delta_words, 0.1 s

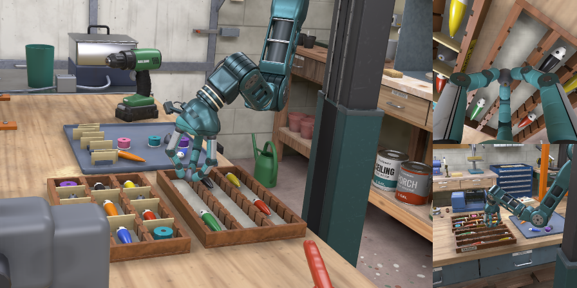R -23 429 1138, -11 99 -5, 92 12 36, 20, tips 0 -18 152, 16 9 152, -16 9 152. Base. Camera 490, 2 30 95, 100 -8 0

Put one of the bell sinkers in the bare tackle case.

R down 13 close 15t500511494i483492491m516493492 B500500500
